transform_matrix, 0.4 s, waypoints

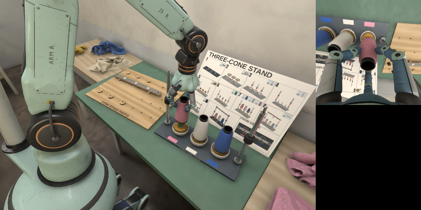R 315 -208 950, 0 1 -100, 49 87 0, 37, tips 0 -27 146, 22 13 146, -24 14 146. Base. Camera -157 -409 1397, 62 42 -66, 55 -84 -1
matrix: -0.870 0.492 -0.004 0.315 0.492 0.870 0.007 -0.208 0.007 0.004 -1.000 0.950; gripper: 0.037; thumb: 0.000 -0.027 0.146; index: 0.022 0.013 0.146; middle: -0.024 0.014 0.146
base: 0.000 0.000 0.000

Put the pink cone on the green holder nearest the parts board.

matrix: -0.865 0.502 0.003 0.315 0.502 0.865 0.003 -0.209 -0.001 0.004 -1.000 0.909; gripper: 0.023; thumb: 0.000 -0.011 0.139; index: 0.002 0.001 0.135; middle: -0.004 0.001 0.136
